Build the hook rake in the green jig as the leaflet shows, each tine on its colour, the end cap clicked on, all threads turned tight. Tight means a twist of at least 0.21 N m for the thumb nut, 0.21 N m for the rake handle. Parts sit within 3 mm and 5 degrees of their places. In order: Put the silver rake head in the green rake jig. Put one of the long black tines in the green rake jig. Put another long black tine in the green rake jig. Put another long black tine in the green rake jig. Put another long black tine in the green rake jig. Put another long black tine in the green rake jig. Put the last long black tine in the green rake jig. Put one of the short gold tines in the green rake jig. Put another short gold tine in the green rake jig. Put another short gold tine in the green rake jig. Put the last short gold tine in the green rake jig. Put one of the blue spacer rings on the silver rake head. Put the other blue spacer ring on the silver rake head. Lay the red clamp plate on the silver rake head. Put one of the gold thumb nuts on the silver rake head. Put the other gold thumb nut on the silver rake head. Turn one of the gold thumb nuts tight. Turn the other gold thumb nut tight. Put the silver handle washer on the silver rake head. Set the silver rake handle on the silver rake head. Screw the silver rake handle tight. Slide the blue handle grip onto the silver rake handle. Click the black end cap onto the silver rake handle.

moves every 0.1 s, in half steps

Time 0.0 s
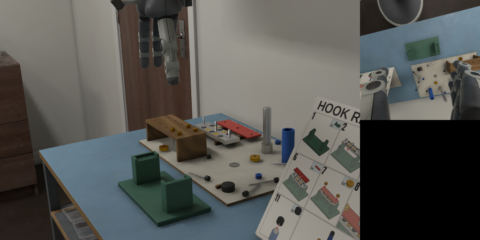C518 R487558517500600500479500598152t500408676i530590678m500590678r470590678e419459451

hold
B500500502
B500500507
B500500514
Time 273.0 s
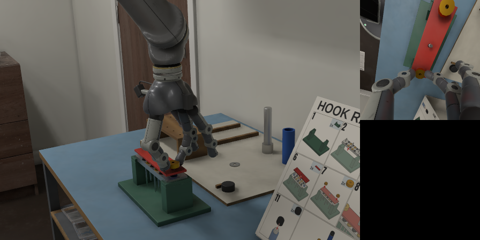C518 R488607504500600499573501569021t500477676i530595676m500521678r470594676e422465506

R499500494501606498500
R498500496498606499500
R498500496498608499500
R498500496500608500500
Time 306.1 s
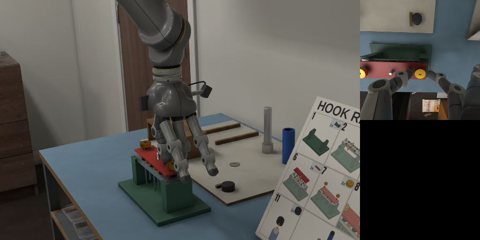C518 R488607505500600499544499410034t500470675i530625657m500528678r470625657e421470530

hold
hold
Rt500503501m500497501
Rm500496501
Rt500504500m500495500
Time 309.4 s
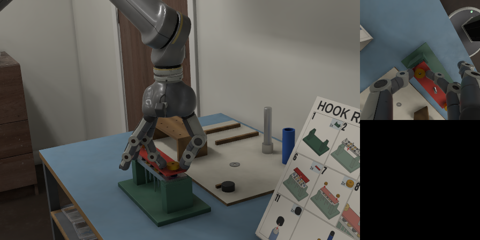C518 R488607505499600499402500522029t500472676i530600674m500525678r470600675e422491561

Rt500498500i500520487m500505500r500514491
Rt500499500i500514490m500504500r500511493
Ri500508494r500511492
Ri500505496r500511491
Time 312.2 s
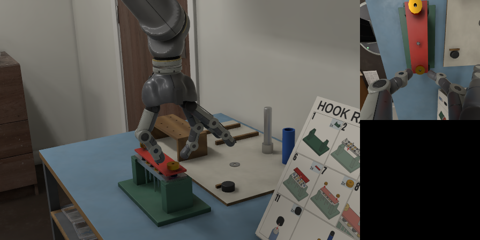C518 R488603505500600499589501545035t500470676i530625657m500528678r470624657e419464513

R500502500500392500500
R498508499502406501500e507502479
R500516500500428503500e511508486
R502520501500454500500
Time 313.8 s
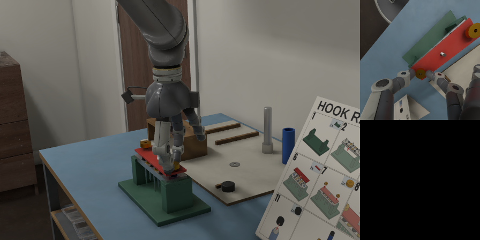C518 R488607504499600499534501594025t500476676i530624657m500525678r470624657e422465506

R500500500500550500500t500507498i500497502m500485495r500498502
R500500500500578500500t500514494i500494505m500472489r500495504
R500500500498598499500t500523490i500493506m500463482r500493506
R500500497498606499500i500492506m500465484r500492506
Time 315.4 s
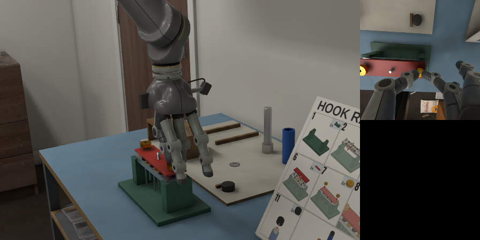C518 R489606504501600499541499409004t500486672i530595676m500514675r470596676e421469531

R495512503500558503500
R495512503499558502500
R495512503500558500500
R495512503500558500500
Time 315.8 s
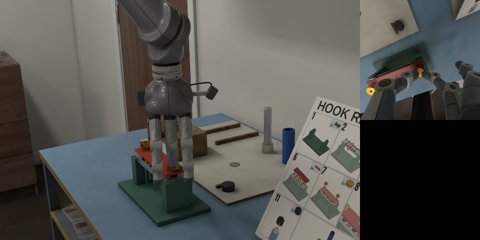C518 R488606504501600499498499400005t500486672i530594676m500514675r470595676e421472536

R496512505499558502500
R496512505499558502500
R497512503500558500500
R497512503500556500500
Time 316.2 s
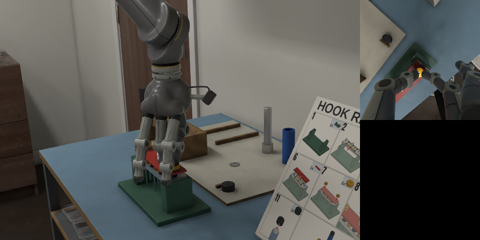C518 R488606504501600499455500411005t500485672i530594676m500513675r470595676e421475543

R499512504499548502500
R499512504500530503500
hold
hold
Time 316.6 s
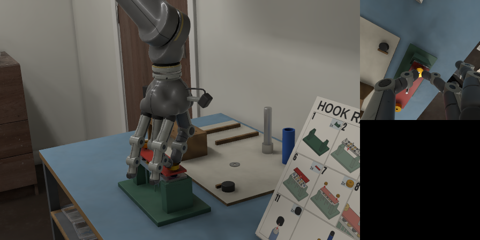C518 R488606504500600499440499420005t500485672i530594676m500514675r470595676e421477546

R502500501500500500500
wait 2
R500502500
Rt500513494
Rt500509496i500506498m500481490r500505497
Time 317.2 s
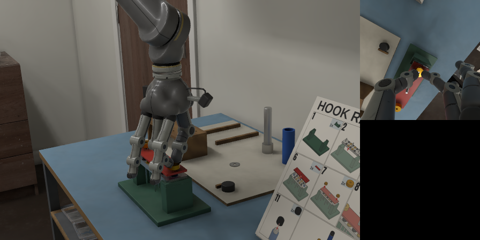C518 R488606504500600499440500420005t500485673i530594676m500513676r470595676e421477546

Rt500497500i500518491m500498497r500517491
Rt500486503i500524486m500513502r500517491
Rt500484503i500520487m500516502r500520487
Rt500482504i500515489m500517504r500512491
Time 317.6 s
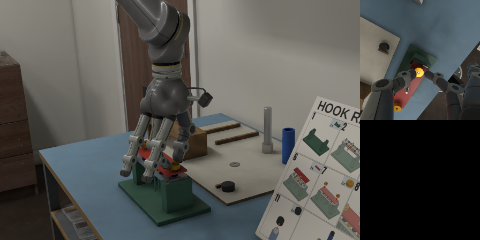C518 R488606504500600499440500420025t500476674i530618663m500524677r470615665e421477546

Rt500484503i500509493m500508501r500509492
Rt500494501r500507494
Rt500501500
hold
Rr500501499
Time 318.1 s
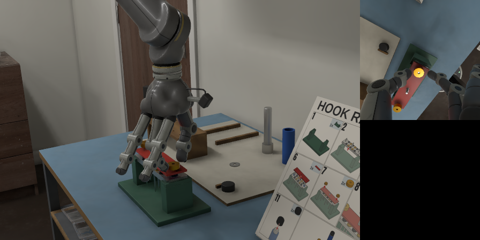C518 R488606504500600499440499420037t500468676i530623658m500529678r470624657e421477546

hold
hold
R499484502t500502499m500499500
R497470503500498500500t500505499i500499500m500495499r500497502
R497476503500484500500t500502500i500501499m500499500r500500501
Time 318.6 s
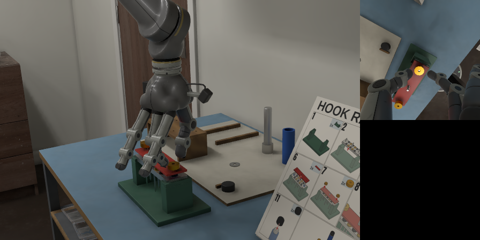C518 R488603504500600499440499420036t500470676i530623658m500529678r470624657e419475546

R497488503499464502500t500499500i500503497r500501499
R496494507499444502500m500502501
R494494513500432500500
R492494516500428500500
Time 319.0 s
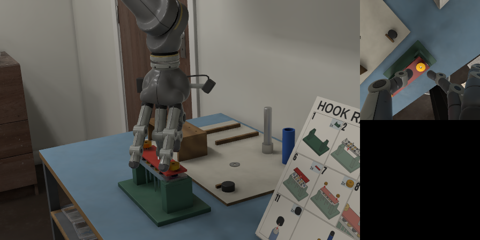C518 R487601506500600499476499403035t500470676i530622660m500528678r470624657e417471541

R490494518502428501500
R492496519502426501500
R492496519500426500500
R489496520500426500500
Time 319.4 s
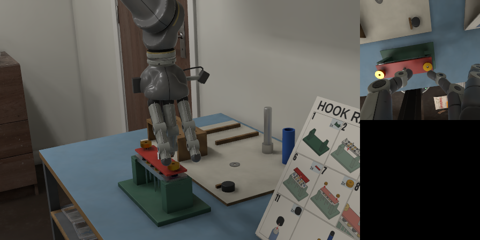C518 R485600510500600499533499406035t500470676i530622660m500528678r470625657e414466534

R489498520502428501500
R489498520500428503500
R491498521500426500500
R489498522500426500500
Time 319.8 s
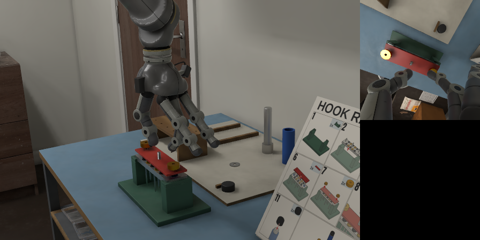C518 R483599514500600499574500433035t500470676i530622660m500528678r470625657e412463529

R489498520502428501500
R489500520502426501500
R491500521500426500500
R489500522500426500500
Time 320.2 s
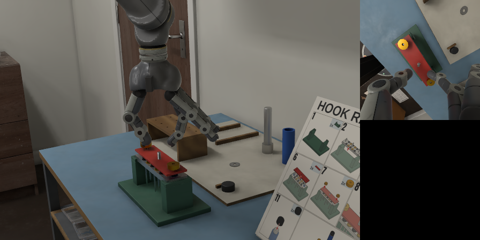C518 R481599519500600500600500492035t500470676i530622660m500528678r470625657e410460524

R489500522500426500500
R489500520500428500500
R489500520500428500500
R488500521500426503500
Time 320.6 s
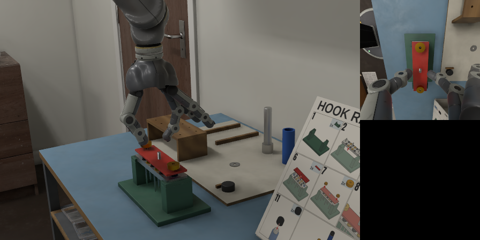C518 R478599524501600500588500548035t500470676i530622660m500528678r470625657e409459521

R491500521500426503500
R491500521500426500500
R489502520500426500500
R489502520500426500500
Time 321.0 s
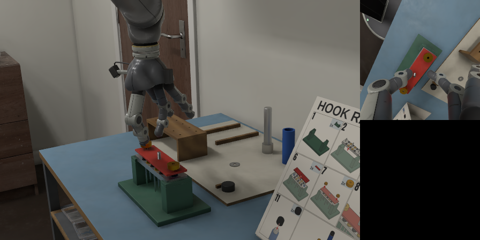C518 R476599528500600500553500585035t500470676i530622660m500528678r470625657e409458518

R491502521502428501500
R491502521502428501500
R492504519500426500500
R490504518500426500500
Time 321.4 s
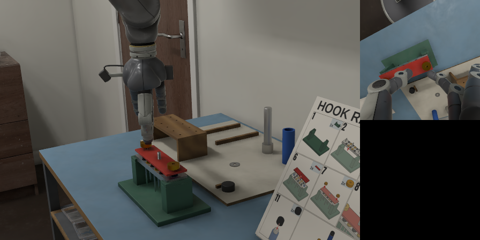C518 R474600533500600500499500600035t500470676i530622660m500528678r470625657e409458516

R490504518500426500500e501500496
R492506516500428500500e503500497
R493506512500432500500e505502494
R496506507502446501500
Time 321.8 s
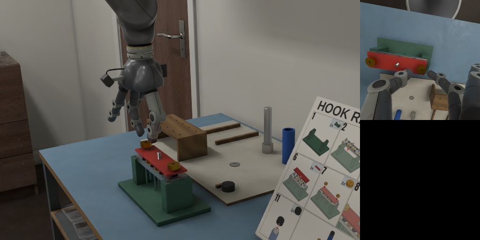C518 R472601537500600499440500580035t500470676i530622660m500528678r470625657e410458514

R499506504502462501500
R500504503500480500500
hold
hold
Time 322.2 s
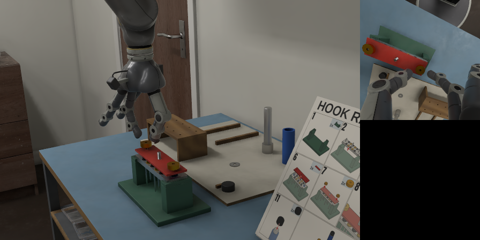C518 R472602538499600500426500567035t500470676i530622660m500528678r470625657e411459513

hold
R497512497
R495522496
R497522497
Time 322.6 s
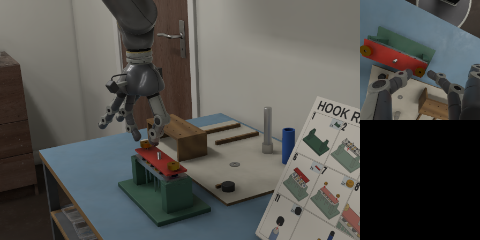C518 R471604537499600500426500568035t500470676i530622660m500528678r470625657e412460514

R500518500
hold
hold
hold
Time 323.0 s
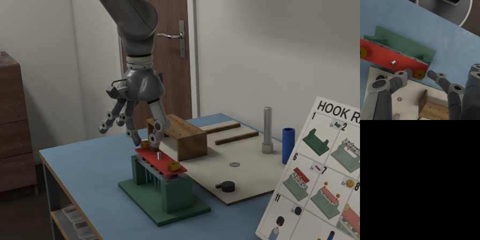C518 R471607537499600500427500568035t500470676i530622660m500528678r470625657e414461514

R500500500
Rt500504500i500503497m500496500
Rm500495500
Rt500504500m500495500
Rt500504500i500503497m500495500
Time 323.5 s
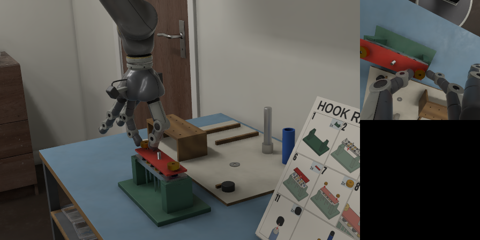C518 R471607537500600500427500568028t500473676i530621660m500524678r470625657e414461514

Rt500504500m500495500
Rt500504500m500495500
R500500500500506500500t500499500m500499499
R500500500500526500500t500503499i500503497m500494498r500498502
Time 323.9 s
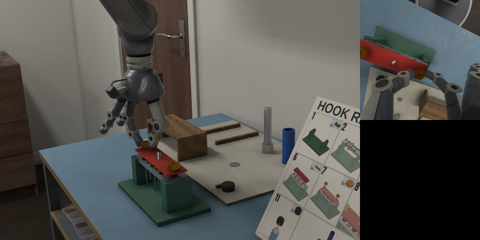C518 R471607537500600500428500569023t500475676i530621661m500522679r470625657e414461514

R500500500500552500500t500506498i500499501m500488496r500494505
R500500500501578498500t500509497i500495504m500484494r500493506
R500500500500598500500t500509497i500493506r500492506
R501498498500606500500t500509497i500492506r500492506
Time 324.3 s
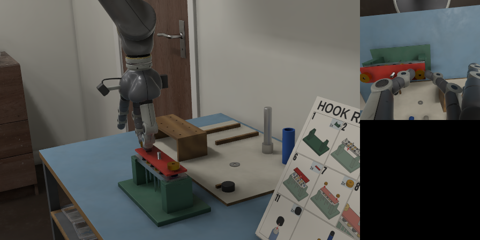C518 R471607537500600500476500597022t500476675i530616664m500521678r470618662e413460518

R501498498500608500500i500493505m500485495r500492506
R500498500498608499500i500495503r500492505
R501500498498608499500i500498501r500492505
R501500498500608500500r500492505e488504537
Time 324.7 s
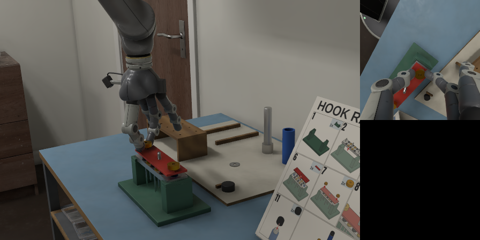C518 R471607537500600500547500588021t500476675i530606672m500521678r470610668e410461525

R500498497500606500500r500492505
R500498497500606500500r500492505
R498500496500608500500r500492504
R500500497499608502500
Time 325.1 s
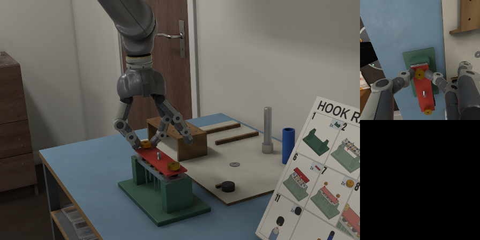C518 R471607537500600500599500514021t500476675i530603673m500521678r470599674e408462532

R500500497499608502500
R498500496500608500500r500497501
R497500497500606500500
R497500497500606500500e485516547
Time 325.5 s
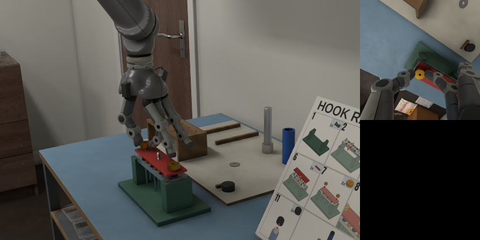C518 R472607537500600500577500436021t500476675i530603673m500521678r470595676e406464540

R497500497499608502500
R497500497499608502500
R496500499500608500500
R496500499500608500500
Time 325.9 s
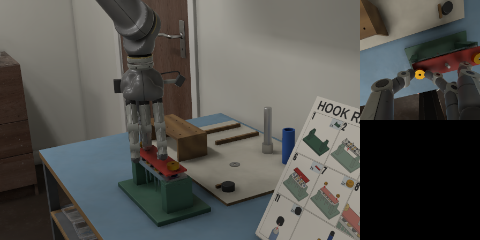C518 R472607537500600500504500400021t500476675i530603673m500521678r470594676e402469551

R497500500499608502500
R497500500499606502500
R497500500500606500500
R497500500498608499500
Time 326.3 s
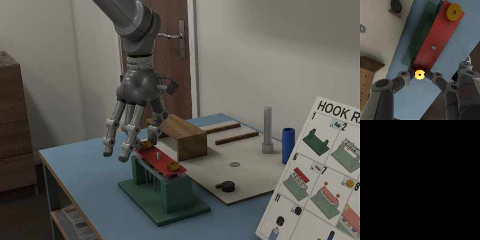C518 R471607537499600500429500430021t500476675i530603673m500520678r470594676e399476563

R497500500498604499500
R499500502500588500500
R499498502500570500500
R499498502500550500500
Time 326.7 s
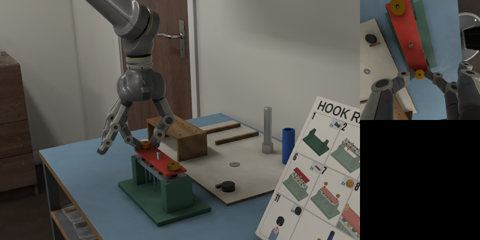C518 R471607537500600500400500491021t500476675i530603673m500520678r470594676e396485574

R500498500500532500500
R500500500500516500500
hold
hold
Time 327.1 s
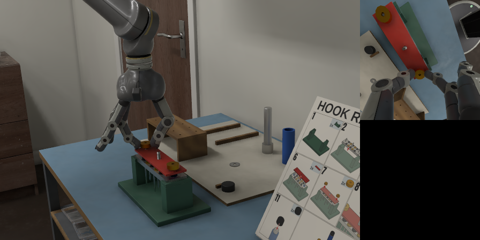C518 R471607537500600500400500507021t500476675i530603673m500520678r470594676e395488576

Rt500507498i500504498m500489496
Rt500502499i500501499m500496499
Rt500499500i500501500m500501500
Rt500498500i500499501m500502500
Rt500497500m500503500
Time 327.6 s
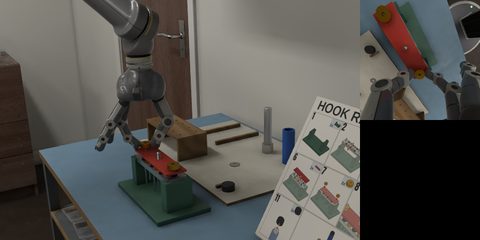C518 R471607537500600500400500506025t500474676i530604673m500522678r470594676e395488576

Rt500496500m500504500
Rt500495500i500510494m500506500r500514493
Rt500497500i500511492r500517491
Rt500499500i500516488m500503500r500517490
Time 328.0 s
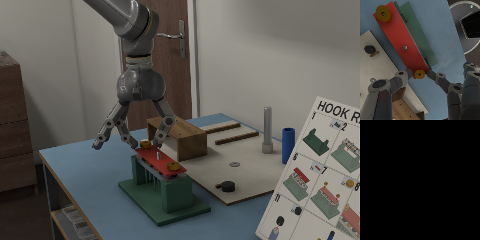C518 R471607537500600500400500506035t500470676i530612668m500528678r470607670e395488576

Ri500512491r500516489
Ri500510492r500514490
R500498500i500506495r500511492
R500496500r500506495
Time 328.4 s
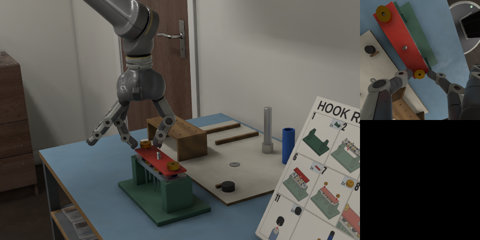C518 R471607537500600500400500506035t500470676i530623659m500528678r470623658e395488576

R500490500i500502498
R500484500500496500500
R500482500500476500500r500502498
R500482500500452500500i500502498
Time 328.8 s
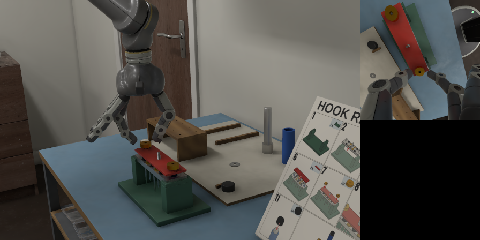C518 R471603537500600500400500493035t500470676i530622659m500528678r470622659e394485574

R501490498502424501500i500503497
R501498498502400501500r500503497
R500500500500392500500
R500498500500392500500i500504496
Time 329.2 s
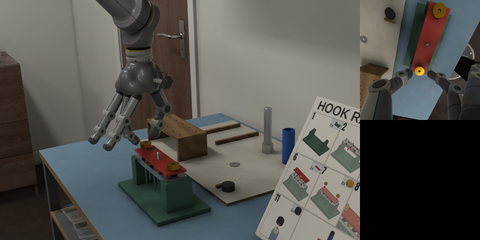C518 R471603537499600500432500426035t500470676i530622659m500528678r470622659e396475563

R499498502500390500500
R500500500500392500500
R500500500500392500500
R500498500500392500500
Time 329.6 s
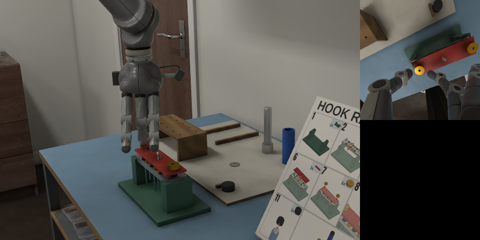C518 R471603537500600499510500401035t500470676i530622659m500528678r470622659e400467551

R500498500500390500500
R500500500502390501500
R500500500502392501500
R500498500500392500500
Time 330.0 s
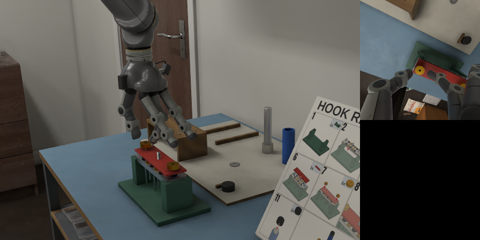C518 R471603537500600500582500442035t500470676i530622659m500528678r470622659e403463540

R500498500500392500500
R498500499500392500500
R501500498502392501500
R500500500502390501500
